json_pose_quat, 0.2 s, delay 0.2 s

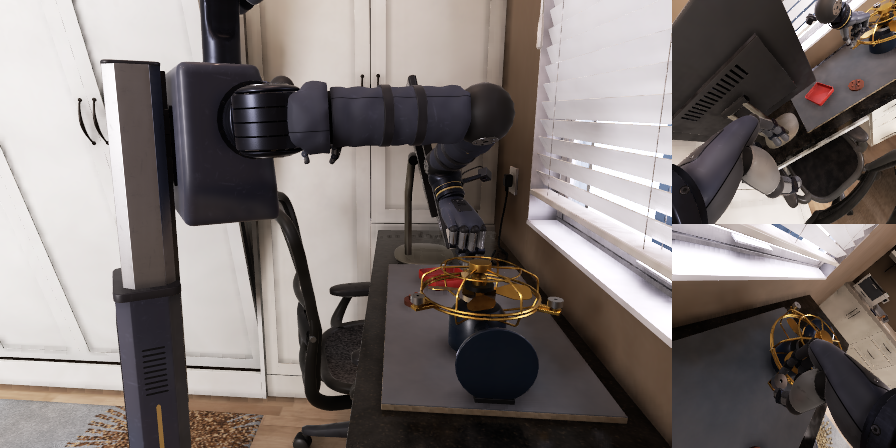R 533 -178 143, 0 0 -100, -16 -99 0, 8, tips 12 30 124, 16 64 125, 7 43 65, -10 41 58, -21 41 52. L 410 321 325, -1 0 -100, -87 49 0, 56, tips 15 -11 125, 24 -82 125, 6 -82 125, -10 -40 66, -22 -39 59. Base. Camera -117 -932 454, 41 89 -23, 91 -42 -2
{"right": {"position": [0.533, -0.178, 0.143], "rotation": [0.001, -0.997, 0.078, 0.000], "gripper": 0.008, "thumb": [0.012, 0.030, 0.124], "index": [0.016, 0.064, 0.125], "middle": [0.007, 0.043, 0.065], "ring": [-0.010, 0.041, 0.058], "little": [-0.021, 0.041, 0.052]}, "left": {"position": [0.410, 0.321, 0.325], "rotation": [0.002, 0.503, -0.864, -0.001], "gripper": 0.056, "thumb": [0.015, -0.011, 0.125], "index": [0.024, -0.082, 0.125], "middle": [0.006, -0.082, 0.125], "ring": [-0.010, -0.040, 0.066], "little": [-0.022, -0.039, 0.059]}, "base": [0.000, 0.000, 0.000]}

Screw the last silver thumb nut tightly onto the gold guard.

{"right": {"position": [0.533, -0.179, 0.143], "rotation": [0.002, -0.995, -0.095, 0.001], "gripper": 0.013, "thumb": [0.012, 0.028, 0.124], "index": [0.017, 0.068, 0.125], "middle": [0.007, 0.043, 0.067], "little": [-0.021, 0.041, 0.053]}, "left": {"thumb": [0.015, -0.010, 0.125], "index": [0.024, -0.082, 0.126], "little": [-0.021, -0.039, 0.059]}}
